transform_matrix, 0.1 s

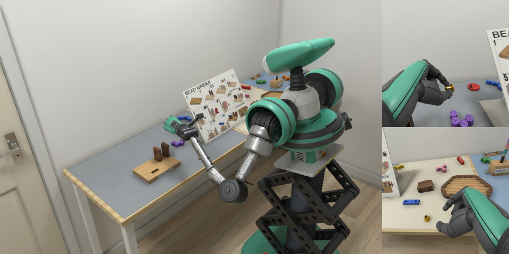R 371 -484 863, 17 67 -72, 97 -24 1, 16, tips 15 25 124, 15 68 125, 6 44 74, -10 40 66, -22 39 60. L 569 271 942, 58 -48 -65, -81 -25 -54, 0, tips 15 -37 125, 16 -60 126, 7 -44 69, -10 -41 61, -21 -40 55. Base. Camera -590 1202 1773, 65 -58 -50, -69 -72 -6
right matrix: 0.171 0.970 0.172 0.371 0.701 -0.243 0.671 -0.484 0.692 0.006 -0.722 0.863; gripper: 0.016; thumb: 0.015 0.025 0.124; index: 0.015 0.068 0.125; middle: 0.006 0.044 0.074; ring: -0.010 0.040 0.066; little: -0.022 0.039 0.060
left matrix: -0.098 -0.805 0.585 0.569 -0.838 -0.250 -0.485 0.271 0.536 -0.538 -0.650 0.942; gripper: 0.000; thumb: 0.015 -0.037 0.125; index: 0.016 -0.060 0.126; middle: 0.007 -0.044 0.069; ring: -0.010 -0.041 0.061; little: -0.021 -0.040 0.055
base: 0.000 0.000 0.000

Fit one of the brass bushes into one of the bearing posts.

right matrix: 0.169 0.970 0.174 0.380 0.695 -0.242 0.677 -0.452 0.699 0.006 -0.715 0.844; middle: 0.007 0.044 0.074; ring: -0.009 0.040 0.066; little: -0.021 0.039 0.060
left matrix: -0.099 -0.805 0.585 0.569 -0.839 -0.249 -0.485 0.270 0.536 -0.538 -0.650 0.942; thumb: 0.016 -0.041 0.124; index: 0.017 -0.055 0.125; middle: 0.007 -0.044 0.068
